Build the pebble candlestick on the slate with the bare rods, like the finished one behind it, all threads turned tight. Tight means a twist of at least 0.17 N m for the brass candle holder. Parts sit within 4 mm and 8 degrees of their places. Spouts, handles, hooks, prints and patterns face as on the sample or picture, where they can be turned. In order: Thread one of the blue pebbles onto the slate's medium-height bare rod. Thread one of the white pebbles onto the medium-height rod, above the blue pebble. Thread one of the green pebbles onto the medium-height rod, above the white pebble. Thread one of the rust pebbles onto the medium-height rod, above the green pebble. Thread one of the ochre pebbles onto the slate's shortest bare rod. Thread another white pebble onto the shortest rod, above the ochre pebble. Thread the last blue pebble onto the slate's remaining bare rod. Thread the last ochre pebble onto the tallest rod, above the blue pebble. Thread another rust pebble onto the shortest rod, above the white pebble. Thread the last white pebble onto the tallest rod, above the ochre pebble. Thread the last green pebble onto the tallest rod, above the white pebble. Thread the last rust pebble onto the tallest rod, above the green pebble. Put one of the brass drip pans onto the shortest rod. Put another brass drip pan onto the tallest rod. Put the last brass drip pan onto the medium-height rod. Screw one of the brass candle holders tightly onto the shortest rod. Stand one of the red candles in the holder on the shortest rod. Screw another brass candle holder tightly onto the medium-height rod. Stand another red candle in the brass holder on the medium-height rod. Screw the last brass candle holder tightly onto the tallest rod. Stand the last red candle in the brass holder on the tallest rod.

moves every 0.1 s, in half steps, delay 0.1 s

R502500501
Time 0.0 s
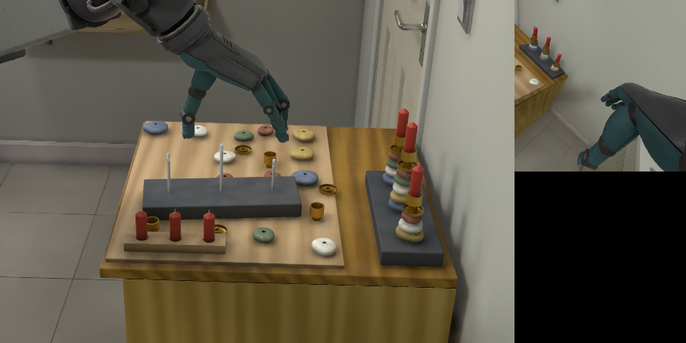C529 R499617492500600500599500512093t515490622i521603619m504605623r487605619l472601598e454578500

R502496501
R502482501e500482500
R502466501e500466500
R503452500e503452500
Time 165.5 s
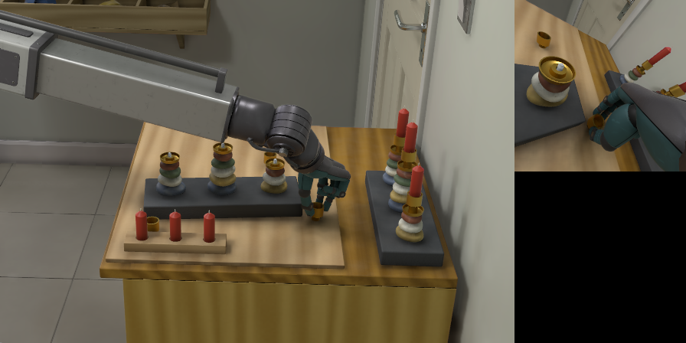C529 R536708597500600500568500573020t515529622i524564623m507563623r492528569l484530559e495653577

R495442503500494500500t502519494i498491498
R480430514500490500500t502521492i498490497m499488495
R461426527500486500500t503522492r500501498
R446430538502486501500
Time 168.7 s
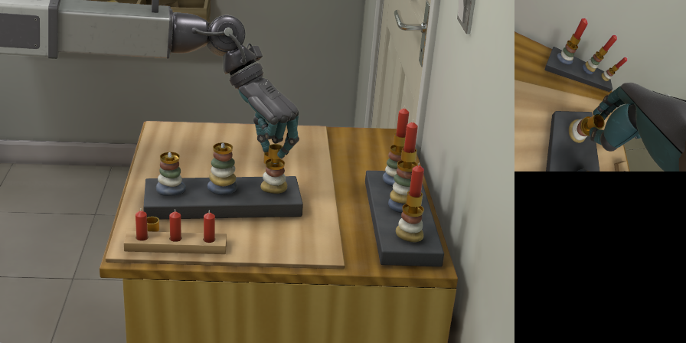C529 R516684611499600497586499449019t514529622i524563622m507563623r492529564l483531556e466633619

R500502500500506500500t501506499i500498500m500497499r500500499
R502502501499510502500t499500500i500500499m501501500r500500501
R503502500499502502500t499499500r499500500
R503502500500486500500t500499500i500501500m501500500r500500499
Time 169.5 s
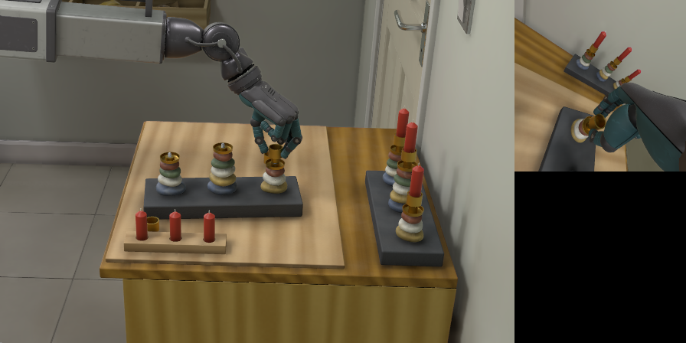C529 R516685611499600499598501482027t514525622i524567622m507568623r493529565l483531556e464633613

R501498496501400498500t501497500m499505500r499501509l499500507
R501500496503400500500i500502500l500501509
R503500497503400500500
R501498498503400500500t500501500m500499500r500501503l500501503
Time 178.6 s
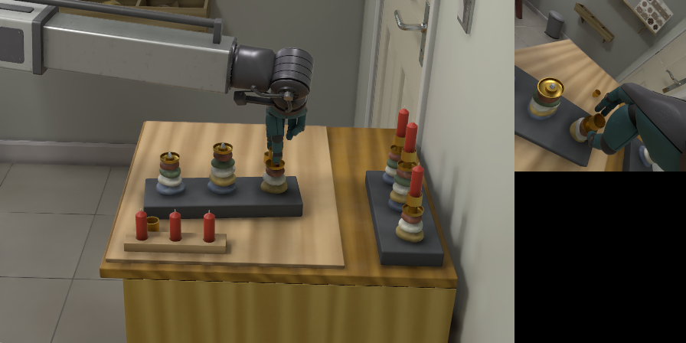C529 R516686610500600500498500600037t515521622i524573623m506574623r492532578l482532570e495634585

R483498520
R470498522
R476498537
R492500552t501505499
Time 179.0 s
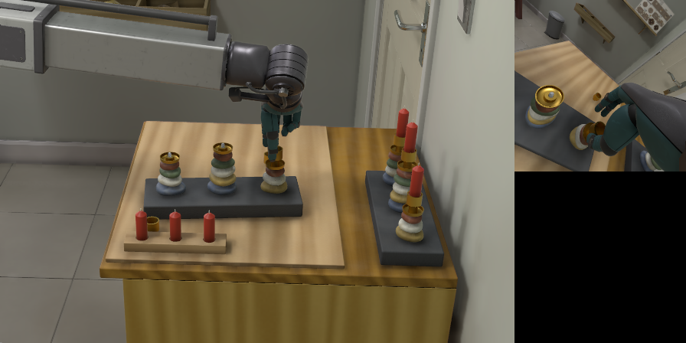C529 R513685614500600500498500600041t514517623i524573623m506574623r492532578l482532570e492634588

R516500554t500506499
R535500542t498507499
R549502511
R551502478t499500500
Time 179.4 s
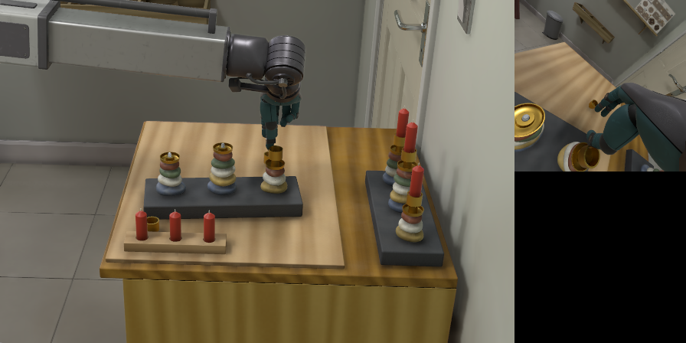C529 R513685623500600500498500600037t516522622i524573623m506574623r492532578l482532570e494634597

R534500450t500498500
R510498437
R481500443
R462502456500496500500
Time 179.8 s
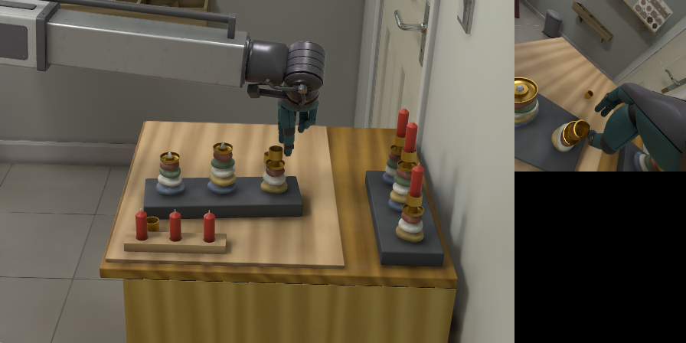C529 R522685616500600500498500600036t515522622i524573623m506574623r492532578l482532570e501634590

R469502478500470500500
R487500491500446500500
R500500500500456500500
hold
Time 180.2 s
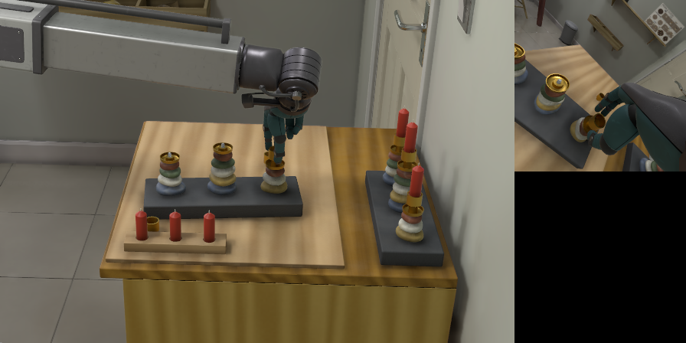C529 R516686610500600500479500598037t515522622i524573623m506574623r492532578l482532570e500634586

hold
hold
R503502500t500503500i500498500m500497500
R503504500t500504500i500496500m500495500
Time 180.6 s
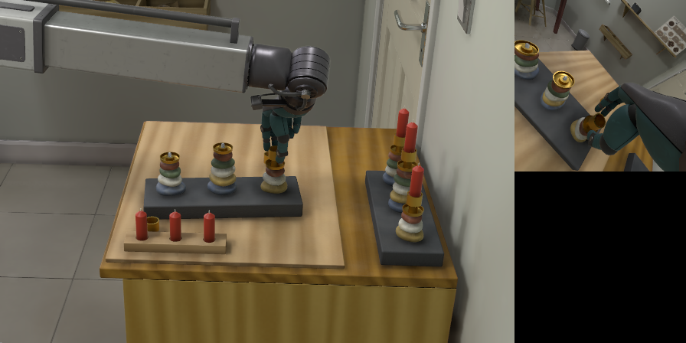C529 R516686610500600500471500596037t515522622i524573623m506574623r492532578l482532570e502634586

R500504500t500504500m500495500
Rt500504500i500496500m500495500
Ri500496500m500495500
Rt499503500i500496500m500495500
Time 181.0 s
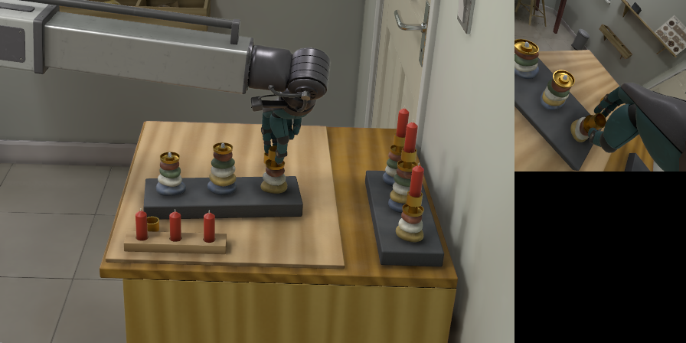C529 R516686610500600500471500596026t516527622i524568623m506567623r492532578l482532570e502635586

Rt499504500i500496500m500495500
R501500498500506500500t500499500i500496500m500501500
R501500498500538500500t500501500i500499500m500498499
R501500498500572500500t501511497i499496499m500493497r500499498l500500499
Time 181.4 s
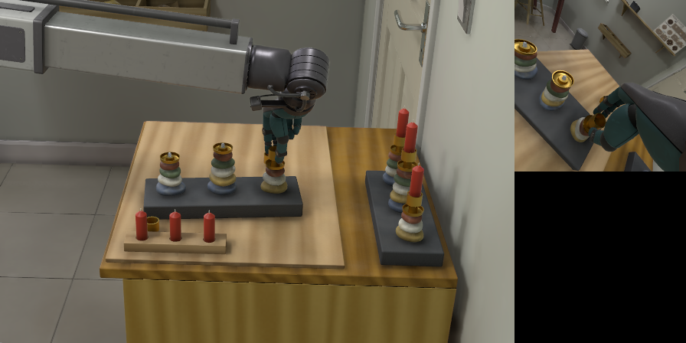C529 R516686610500600500472500596023t515527622i524565623m506565624r492532578l482532570e502635586

R498500499500592500500t502521493i498491498m499488496r500499496l501499496
R500500500500596500500t503528488i498486496m499484493
R499500502500598500500i498486496r500499496l502500496
R499500502498598499500i498485496m500484494r500499496l502500496
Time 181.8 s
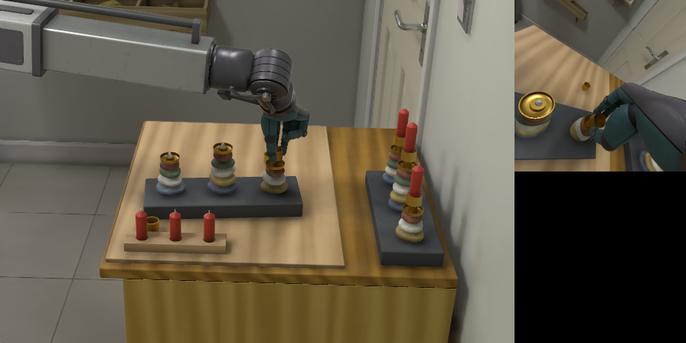C529 R516686610499600500531500595019t515530621i524565623m506564623r492531575l482531567e486635585

R499500502498598499500r500499496l501500496
R500500500498596499500r500499496l501499496
R500500503498598499500m498484493r500499496l500499496
R500500503498598499500t505527488r500499496l500500496
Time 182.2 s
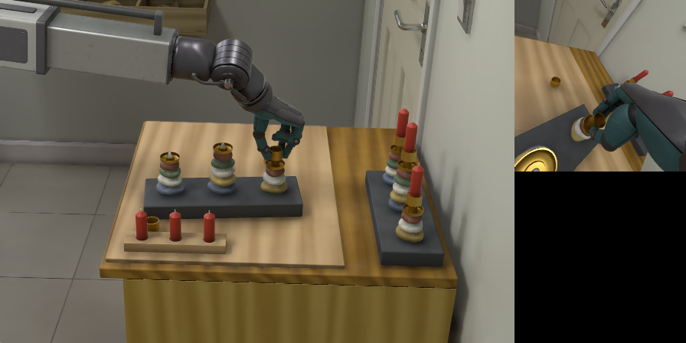C529 R516686610499600500585501553019t514530622i524564623m508564623r492530571l484531562e470634593

R500500503498596499500r500499496
R502500501497596500500r500500496
R502500501497598500500
R503498503497594500500t508527488r500500497
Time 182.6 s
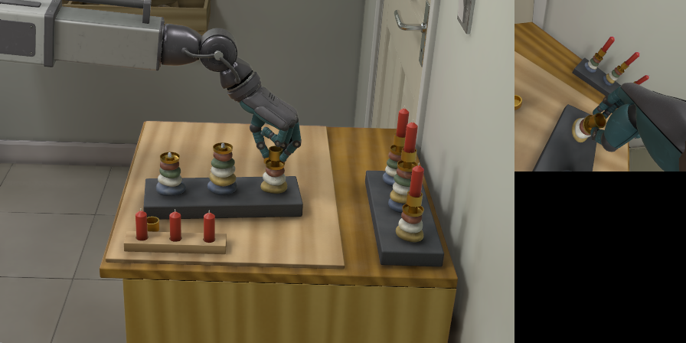C529 R516686611499600501598501479018t512530621i524564623m506563623r492529566l483531557e463634608

R502498501497570500500
R503500500497542500500
hold
R501498498500506500500t511528488i497488496
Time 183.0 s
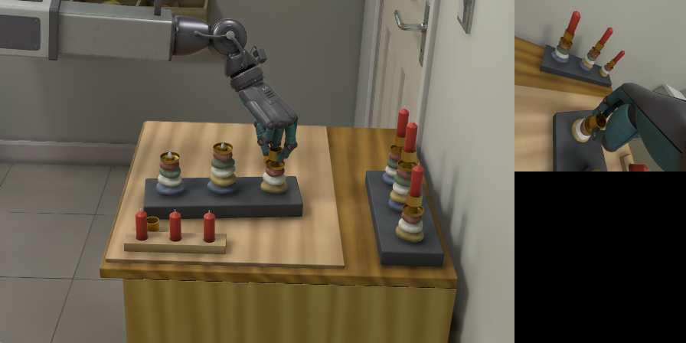C529 R516686611500600500580500440018t511530621i524562623m506564623r492528565l483531557e467634620

R501498498500502500500
hold
R500500500499504502500
R501500498500520500500t513528488
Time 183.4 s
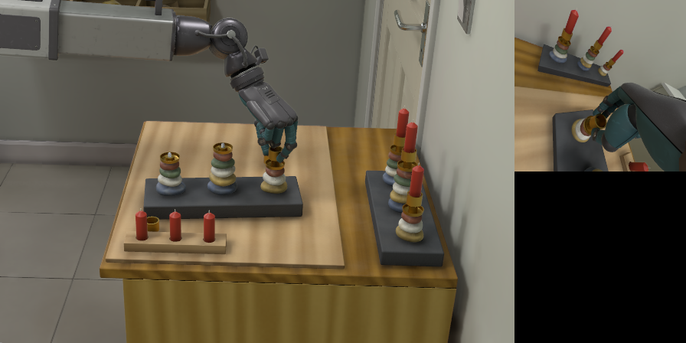C529 R516686611500600500579500439018t511530621i524562622m506564623r492528565l483531557e467634621

R501498498500534500500
R500498500500536500500
R500500500500528500500
R501498498500518500500
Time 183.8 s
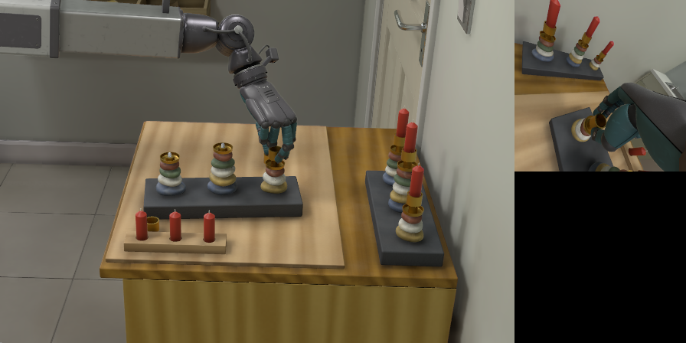C529 R516686611500600500565500424018t512530622i524563622m506564623r492528565l483531557e470634624

hold
hold
Rt513528487m499483492
hold
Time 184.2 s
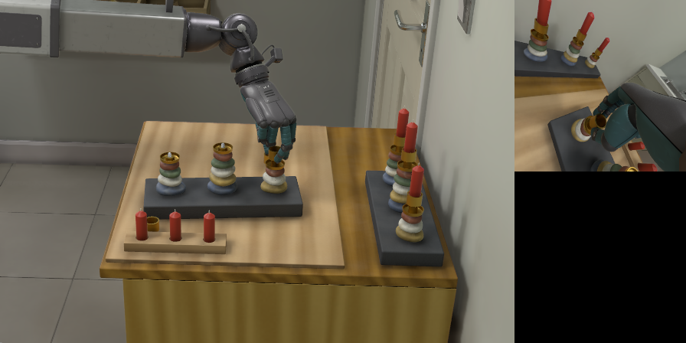C529 R516686611500600500561500421018t512530622i524562622m506564623r492528565l483531557e471634626

hold
hold
hold
hold
R501496498500518500500
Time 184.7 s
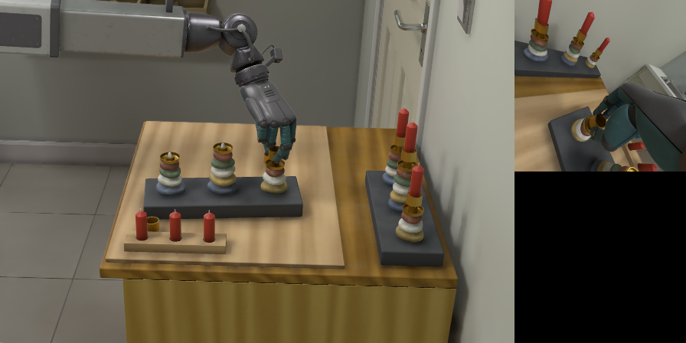C529 R516686611500600500562500421018t513530621i524563622m504563623r492528565l483531557e471634626

R501496498500534500500
R501498498499528502500
hold
hold
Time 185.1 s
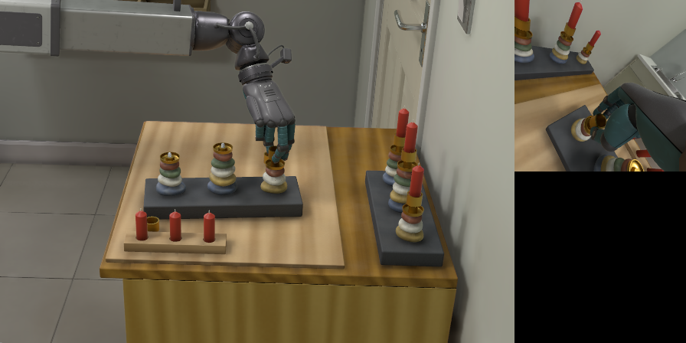C529 R516686611500600500549500413018t513530621i524563622m504563623r492528565l483531557e475635628

R501496498500496500500t510522492i498490498m501488495
R501496498500490500500t504508498i499497499m501496498r500500499
R501498498500486500500t500499500i500501500m499500500r500499500
R500498500500478500500m499500500r499500500
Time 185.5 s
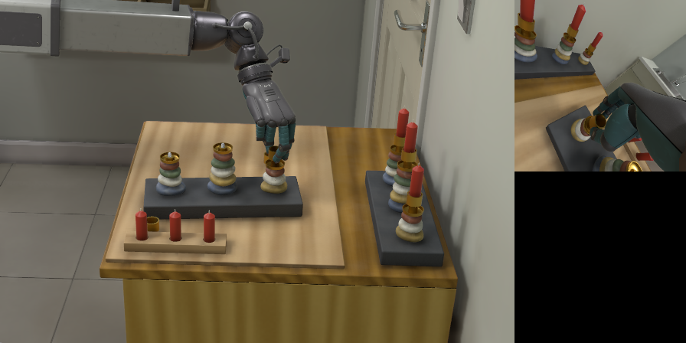C529 R516686611500600500552500415019t513529622i524563623m505564623r492528565l483531557e474634628

R500498500503446500500i500501500m499501500r500500499
R498500499503414500500t501500500i500501500r500501500
R500500497501398498500t500498499i500502499m500503499
R500498497501398498500t500493499i500507500m501506499r500500503l500500503
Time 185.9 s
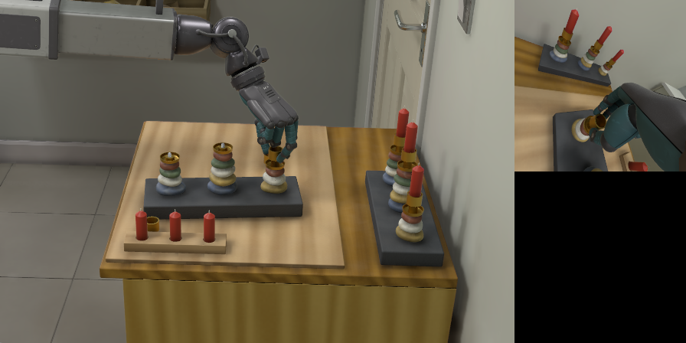C529 R516686611499600500585501447023t514527622i524565623m504566623r492529565l483531557e467634621

R500486497501422498500t501493500i500509501m502507500r499501505l499500505
R500474497501450498500t501496500r499501505l499501509
R501472498501464498500t501499501i500503500l500501506
R503474500501464498500i500499500r500501503
